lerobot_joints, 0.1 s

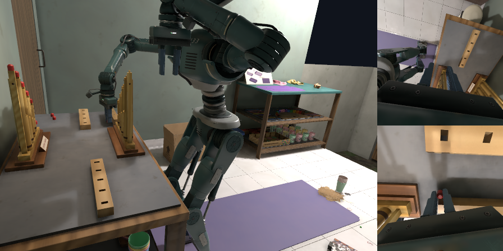R joints 94 41 -124 101 -93 58 43, 438 -212 44, -1 0 -100, 27 -96 0, 15. L joints 110 75 -77 123 -66 114 -35, 316 315 365, 0 0 -100, 100 2 0, 31. Torso joints 432. Base. Camera 563 1011 456, -40 -85 -33, -91 40 8
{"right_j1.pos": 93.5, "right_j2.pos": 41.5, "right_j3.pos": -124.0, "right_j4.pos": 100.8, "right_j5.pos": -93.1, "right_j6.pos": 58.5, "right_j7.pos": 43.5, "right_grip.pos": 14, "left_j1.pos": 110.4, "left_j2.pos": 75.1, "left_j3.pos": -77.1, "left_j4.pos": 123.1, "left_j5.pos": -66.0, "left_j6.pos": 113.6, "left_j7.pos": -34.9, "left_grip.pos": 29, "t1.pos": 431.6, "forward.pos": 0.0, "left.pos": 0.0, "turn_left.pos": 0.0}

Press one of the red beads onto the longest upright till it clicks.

{"right_j1.pos": 96.0, "right_j2.pos": 41.4, "right_j3.pos": -122.4, "right_j4.pos": 101.3, "right_j5.pos": -90.6, "right_j6.pos": 61.3, "right_j7.pos": 38.7, "right_grip.pos": 0, "left_j1.pos": 110.4, "left_j2.pos": 75.2, "left_j3.pos": -77.1, "left_j4.pos": 123.1, "left_j5.pos": -66.0, "left_j6.pos": 113.6, "left_j7.pos": -35.0, "left_grip.pos": 29, "t1.pos": 431.6, "forward.pos": -0.1, "left.pos": 0.2, "turn_left.pos": 0.0}
